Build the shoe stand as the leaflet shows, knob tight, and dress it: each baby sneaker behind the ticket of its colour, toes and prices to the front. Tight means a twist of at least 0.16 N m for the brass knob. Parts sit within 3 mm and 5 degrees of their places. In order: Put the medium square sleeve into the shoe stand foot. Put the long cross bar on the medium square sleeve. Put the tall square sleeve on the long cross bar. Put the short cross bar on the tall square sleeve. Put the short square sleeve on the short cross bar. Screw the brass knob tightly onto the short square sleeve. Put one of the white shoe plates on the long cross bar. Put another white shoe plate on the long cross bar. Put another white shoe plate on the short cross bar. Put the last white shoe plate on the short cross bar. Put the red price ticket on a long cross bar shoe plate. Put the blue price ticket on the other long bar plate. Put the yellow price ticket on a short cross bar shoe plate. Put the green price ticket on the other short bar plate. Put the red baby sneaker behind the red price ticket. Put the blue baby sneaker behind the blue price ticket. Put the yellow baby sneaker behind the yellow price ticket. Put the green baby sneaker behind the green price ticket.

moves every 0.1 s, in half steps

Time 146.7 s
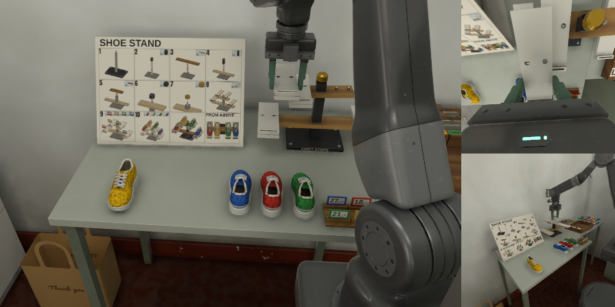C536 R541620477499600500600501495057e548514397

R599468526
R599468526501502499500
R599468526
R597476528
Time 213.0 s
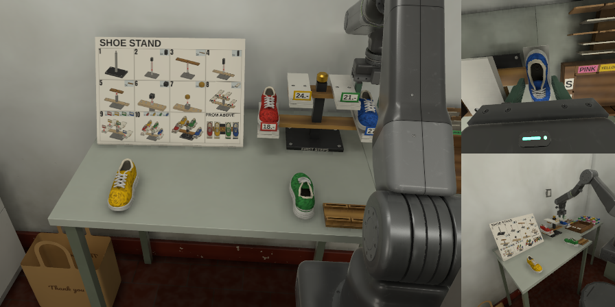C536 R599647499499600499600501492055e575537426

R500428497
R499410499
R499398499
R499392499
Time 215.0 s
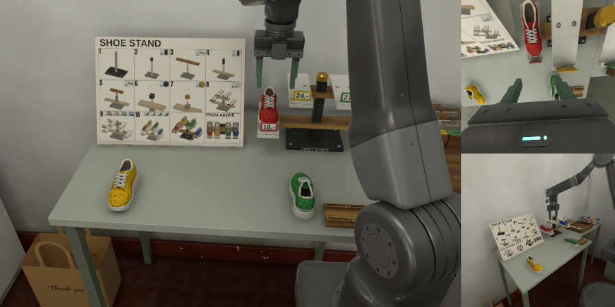C536 R529621475500600500600500492068e545515397

R405532467
R405534467
R404534465
R404532465
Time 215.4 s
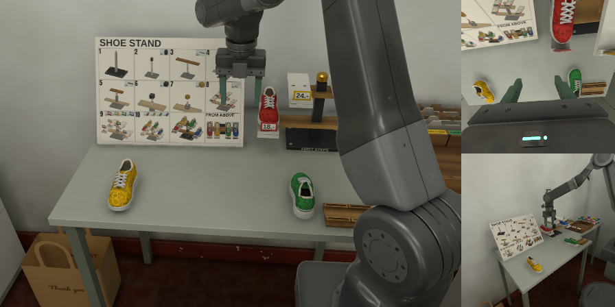C536 R508629468500600500600500492068e535517396

R404532465
R405534467500502500500
R407534465
R405532467
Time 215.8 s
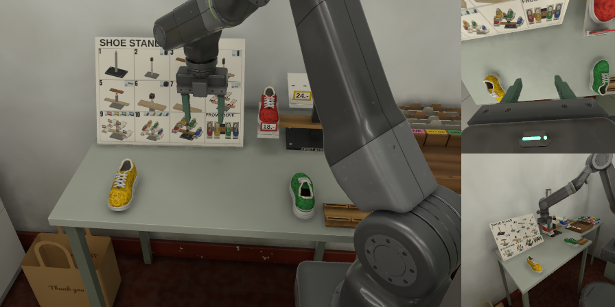C536 R489636462501600500600499491068e523522395

R407532465
R405532464
R404532465
R405534467
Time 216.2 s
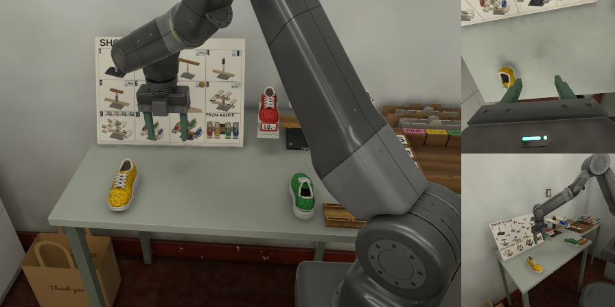C536 R465644453501600500600499491068e510529394

R405534467
R405532467
R414532469
R427532473501500501500
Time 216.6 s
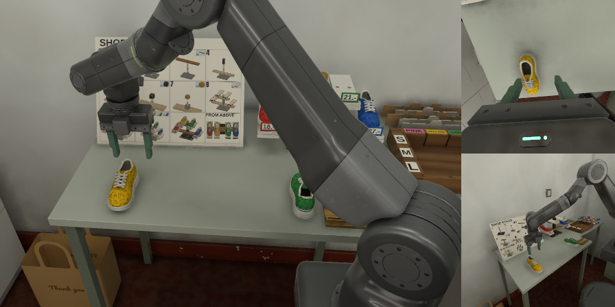C536 R445652447501600500600499491068e498538392

R447530481
R474526490
R493518496
hold
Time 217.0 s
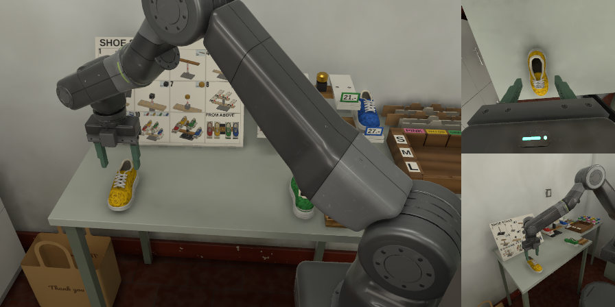C536 R439657445500600500600500491068e492544391

R501500499
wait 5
R504498498
hold
hold
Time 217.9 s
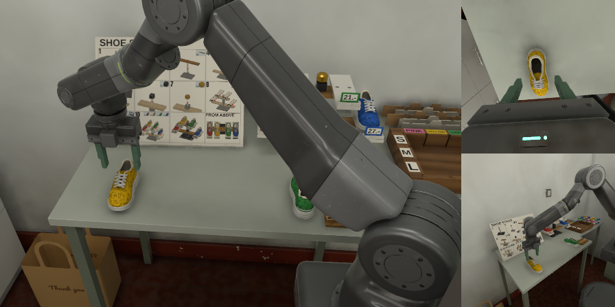C536 R439657445500600500600500491068e492543391

hold
R501510499500498500496
R499524499
R499538499499498501500
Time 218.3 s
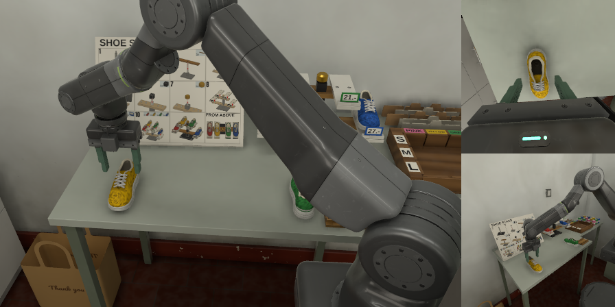C536 R439661445500600500600500492064e491545392

R501546499
R504546498
R501536499
R501524499
